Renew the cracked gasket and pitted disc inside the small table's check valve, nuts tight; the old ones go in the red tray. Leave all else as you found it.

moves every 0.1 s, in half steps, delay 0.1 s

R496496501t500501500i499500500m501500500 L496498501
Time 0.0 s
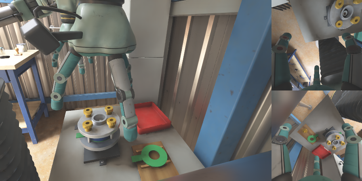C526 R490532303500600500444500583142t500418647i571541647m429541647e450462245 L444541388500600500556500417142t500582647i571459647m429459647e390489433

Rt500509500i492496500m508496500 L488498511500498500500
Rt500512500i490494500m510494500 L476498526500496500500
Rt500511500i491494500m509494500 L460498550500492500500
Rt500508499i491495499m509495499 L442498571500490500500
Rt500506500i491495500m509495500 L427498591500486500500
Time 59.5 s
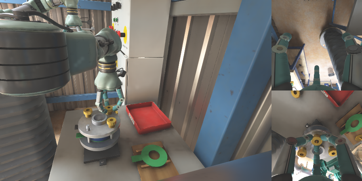C526 R479576367500600500557500418025t500479646i517511646m482510646e464512298 L408533487500600500571500429142t500582647i571459647m429459647e344484516

R498498500500338502500
R498498500500338502500
R498498500500338500500
R498498500500348500500
R498498500500388500500
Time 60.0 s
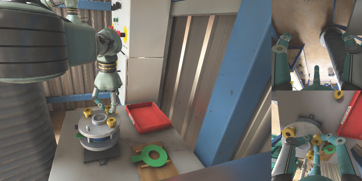C526 R479576367500600500599500516025t500479646i517511646m482510646e464508298 L408533487500600500571500429142t500582647i571459647m429459647e344484516

R498498500500436500500
hold
hold
Ri483489490m520493490
hold
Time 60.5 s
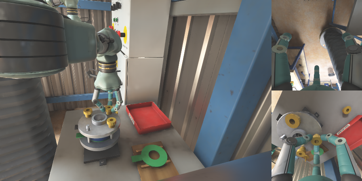C526 R479576367500600500586500551025t500479646i517511646m482510646e464507299 L408533487500600500571500429142t500582647i571459647m429459647e344484516

Rt500507497i491494496m510496496
Rt500499500i499500500m500499500
R498498500500508500500t500498500i501501500m499500500
R498498500500520500500t500498500i502502500m498501500
R498498498500552500500t500497500i503502500m497502500
R498498498500594500500
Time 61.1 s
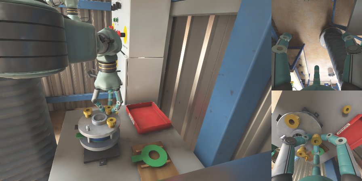C526 R479576367500600500588500548030t500476646i519511646m480511646e464507299 L408533487500600500571500429142t500582647i571459647m429459647e344484516

R496498499500630500500
R496498499500650500500t500499500i502501500m499501500
R496496501500658500500t500499500i502501500m499501500
R498496500500662500500m499501500
R498498500500662500500t500499500
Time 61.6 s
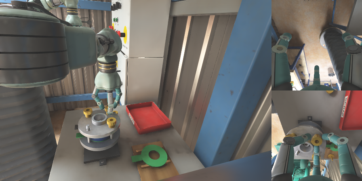C526 R479576367500600500595500468036t500474646i522513646m477513646e464510298 L408533487500600500571500429142t500582647i571459647m429459647e344484516

R498498498500662500500i501500500e503514505
R498498498500662498500 Le507504503
R498496498500662498500
R498498498500662500500
R498498500500662500500
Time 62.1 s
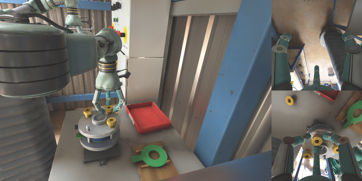C526 R479576367500600500513500401038t500473646i523514646m476513646e464513298 L408533487500600500571500429142t500582647i571459647m429459647e344484517

R498496500500662500500
R498498500500662500500
R496498501500662500500
R496498499500662500500
R496496499500662500500e501516504
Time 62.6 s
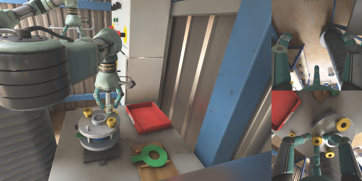C526 R479576367500600500416500446038t500473646i523514646m476513646e464517298 L408533487500600500571500429142t500582647i571459647m429459647e344484517

R498496500500662500500
R498496500500662500500
R498498500500662500500
R498498500500662500500
R498498500500662500500
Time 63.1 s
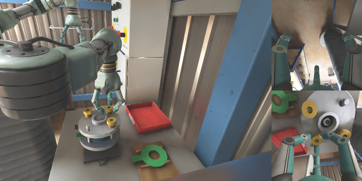C526 R479576367500600500415500552038t500473646i523513646m476513646e464521298 L408533487500600500571500429142t500582647i571459647m429459647e345484517

R498498498500662500500
R498498498500662500500
R498498498500636500500
R498498500500588500500
hold
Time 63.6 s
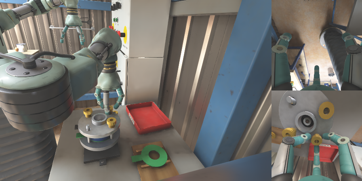C526 R479576367500600500507500600038t500473646i523513646m476513646e463527299 L408533487500600500571500429142t500582647i571459647m429459647e345484517

hold
Rt500499501
hold
Rt500498501
Rt500503500i496498500m504498500
R496498499500498500500t500504500
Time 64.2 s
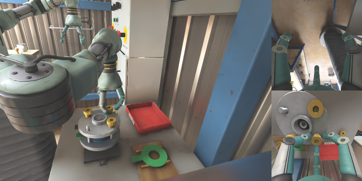C526 R479576367500600500526500597037t500474646i523513646m476513646e464528299 L408533487500600500571500429142t500582647i571459647m429459647e344484517

R496498499500494500500t500504500m504498500
R498496500500484500500t500504500i496498500m504498500
R498496500500466500500t500499500i496498500m504498500
R498496500500426500500t500501500i500499500m501500500
R498498500500386500500t500507497i493495496m508496496
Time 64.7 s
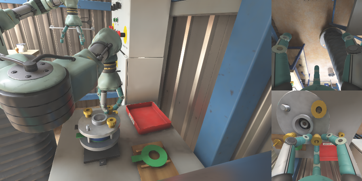C526 R479576367500600500514500599029t500476647i519511647m480511647e464527299 L408533487500600500571500429142t500582647i571459647m429459647e345484517

R498498498500356500500t500514494i487491492m515492492
R498496500500344500500t500516493i482489490m519490490
R498496500500340500500
R498496500500338500500i484489491
R498494500500338500500m517491491
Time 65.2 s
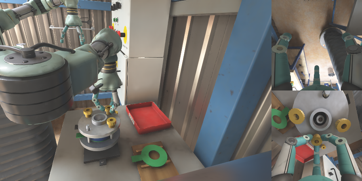C526 R479576367500600500425500567025t500479646i518511646m482510646e464523298 L408533487500600500571500429142t500582647i571459647m429459647e345484517

R498494500502338500500
R498496500502338500500
R498496500500338500500
R498496500500338500500
R498496500500338500500
